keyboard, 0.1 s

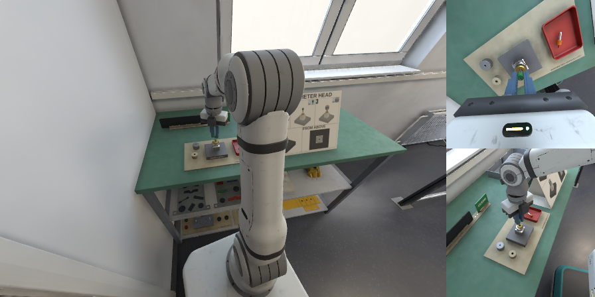R -38 437 562, 1 100 -1, 97 -1 -26, 12. Camera 560, 0 68 73, 100 0 0

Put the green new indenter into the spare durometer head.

> f2 x12
